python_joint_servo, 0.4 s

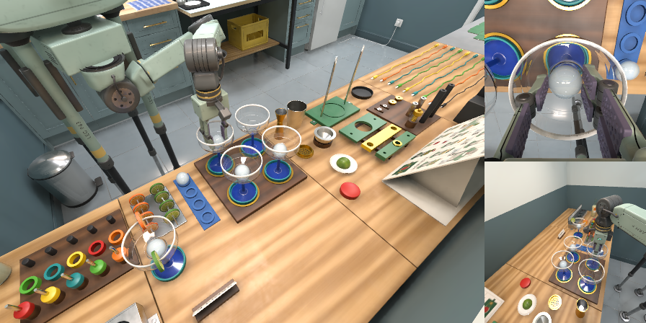R joints -80 104 69 124 67 99 -34, 580 94 147, 0 0 -100, -25 -97 0, 41. Torso joints 604. Base. Camera 986 -236 605, -46 49 -74, 76 64 -5
arm.servo_j([-1.392, 1.810, 1.201, 2.156, 1.166, 1.731, -0.586])
arm.gripper.move(0.041)
torso.move(0.604)
base.move(0.000, 0.000, 0.000)

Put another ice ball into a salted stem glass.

arm.gripper.move(0.056)
